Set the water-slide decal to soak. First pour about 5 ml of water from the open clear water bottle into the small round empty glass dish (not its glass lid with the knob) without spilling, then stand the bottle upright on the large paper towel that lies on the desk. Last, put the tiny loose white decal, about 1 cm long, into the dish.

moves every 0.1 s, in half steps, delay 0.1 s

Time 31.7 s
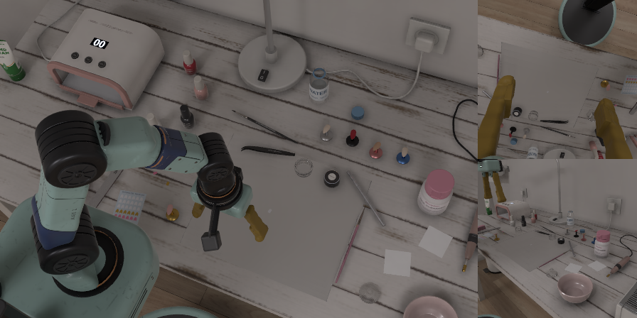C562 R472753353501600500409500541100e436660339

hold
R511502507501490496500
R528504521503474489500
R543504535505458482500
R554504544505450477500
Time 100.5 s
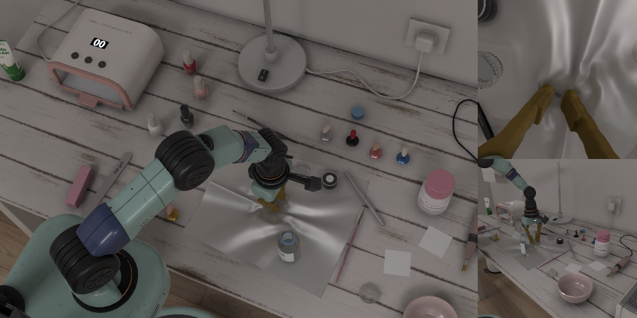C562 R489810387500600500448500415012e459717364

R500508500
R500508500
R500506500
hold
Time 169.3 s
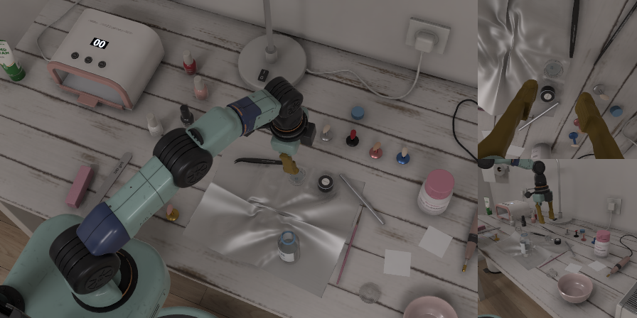C562 R501786401508599506534491594050e458717365

hold
hold
hold
hold
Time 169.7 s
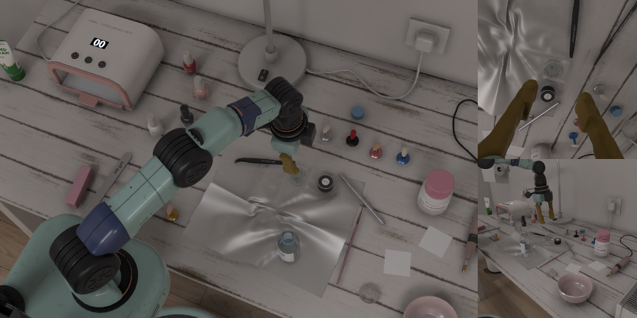C562 R501786401508599506534491594050e458717365

hold
hold
hold
hold
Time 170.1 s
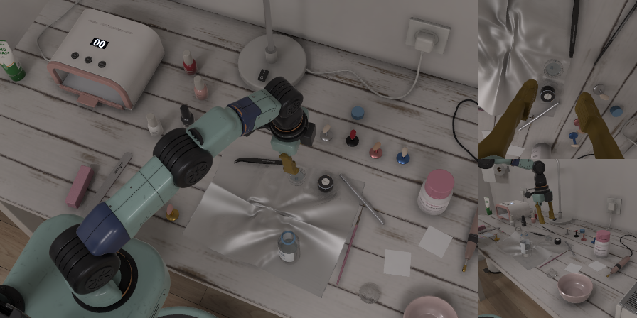C562 R501786401508599506534491594050e458717365

done
